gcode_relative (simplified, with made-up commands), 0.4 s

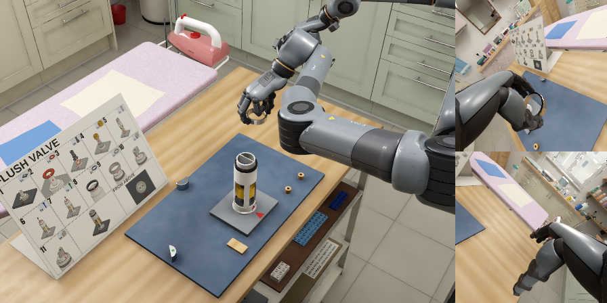R 557 -405 1094, 0 0 -100, 100 0 0, 96, tips 17 -13 122, 29 106 123, 6 107 125, -18 107 121. L 572 -97 1071, 0 0 -100, -56 -83 0, 53, tips 17 -12 124, 27 -82 125, 6 -82 125, -14 -43 57. Base. Camera 143 916 1940, 34 -65 -68, -89 -45 0

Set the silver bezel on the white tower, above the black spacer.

T2 G91 G1 X-22.0 Y79.4 Z27.2 A0.2 B-0.1 C14.7 S38.5
T2 M100 (thumb) 0.5 -1.0 -0.3
T2 M100 (index) 0.0 0.5 -0.3
